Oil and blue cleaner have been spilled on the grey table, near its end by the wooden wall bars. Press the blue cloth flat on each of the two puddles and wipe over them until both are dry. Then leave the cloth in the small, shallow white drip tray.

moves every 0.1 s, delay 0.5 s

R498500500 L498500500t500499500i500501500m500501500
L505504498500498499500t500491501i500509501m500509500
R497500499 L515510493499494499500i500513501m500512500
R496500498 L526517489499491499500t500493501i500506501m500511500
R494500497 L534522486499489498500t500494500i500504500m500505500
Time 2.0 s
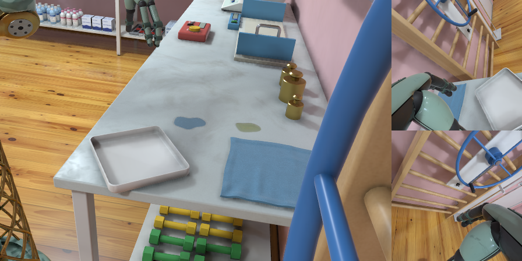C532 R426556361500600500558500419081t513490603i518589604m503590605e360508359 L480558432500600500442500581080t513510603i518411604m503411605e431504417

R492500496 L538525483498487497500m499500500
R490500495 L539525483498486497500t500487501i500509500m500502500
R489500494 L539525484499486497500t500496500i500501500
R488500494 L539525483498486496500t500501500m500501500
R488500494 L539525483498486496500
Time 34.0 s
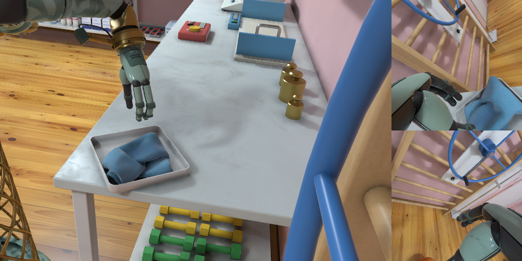C532 R412556351500600500558500419081t513490603i518589604m503590605e345509351 L482582404501600499446502584040t513487604i518435605m503434605e434534389

hold
hold
L498499501
hold
hold
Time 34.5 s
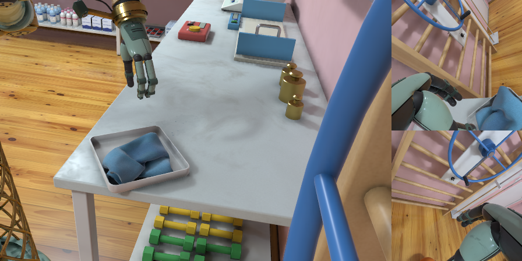C532 R412556351500600500558500419081t513490603i518589604m503590605e345509351 L482575404501600499446502584040t513487604i518435605m503434605e432530390

hold
hold
hold
hold
hold
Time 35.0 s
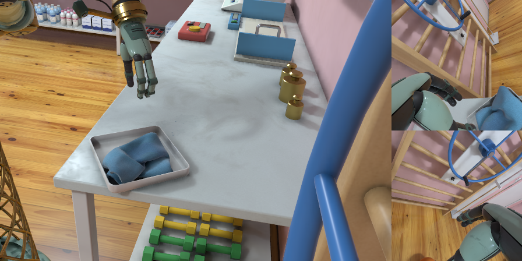C532 R412556351500600500558500419081t513490603i518589604m503590605e345509351 L482575404501600499446502584040t513487604i518435605m503434605e432530390

hold
hold
hold
hold
hold
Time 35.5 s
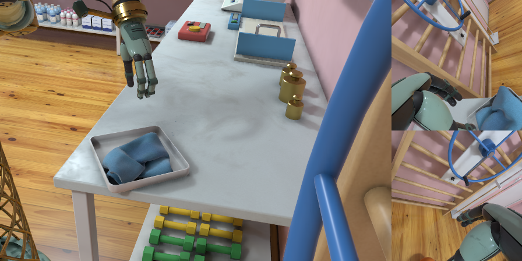C532 R412556351500600500558500419081t513490603i518589604m503590605e345509351 L482575404501600499446502584040t513487604i518435605m503434605e432530390

hold
hold
hold
hold
hold
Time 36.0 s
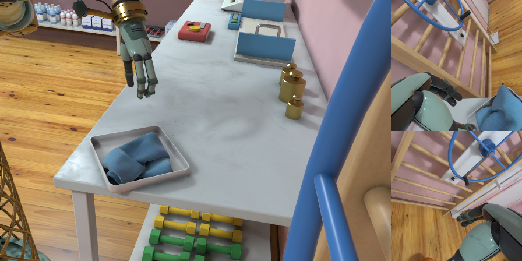C532 R412556351500600500558500419081t513490603i518589604m503590605e345509351 L482575404501600499446502584040t513487604i518435605m503434605e432530390

done
